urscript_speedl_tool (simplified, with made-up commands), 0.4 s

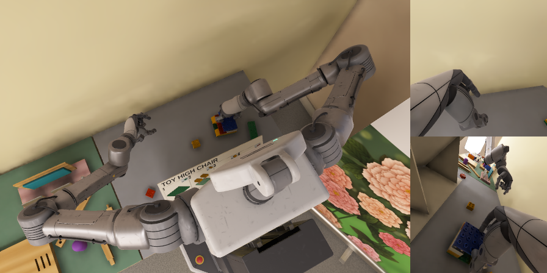R 147 1269 518, -1 100 -2, -98 -2 -22, 28, tips 15 19 122, 17 80 124, 7 48 68, -11 46 60. L -186 1222 475, 61 73 30, 45 0 -89, 27, tips 14 -21 134, 16 -81 135, 7 -47 80, -11 -43 71. Base. Camera 1335, 3 94 33, 100 -4 0

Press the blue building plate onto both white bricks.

right: speedl(in_tool([-0.004, -0.001, 0.011, 0.00, 0.00, 0.00]), a=5)
right: rq_move(222)
right: set_thumb([0.000, 0.000, 0.000])
right: set_index([0.000, 0.000, 0.000])
right: set_middle([0.000, 0.000, 0.000])
right: set_ring([0.000, 0.000, 0.000])
left: speedl(in_tool([0.000, 0.000, 0.000, 0.00, 0.00, 0.00]), a=5)
left: rq_move(189)
left: set_thumb([0.000, 0.000, 0.000])
left: set_index([0.000, 0.000, 0.000])
left: set_middle([0.000, 0.000, 0.000])
left: set_ring([0.000, 0.000, 0.000])
set_base([0.000, 0.000, 0.000])
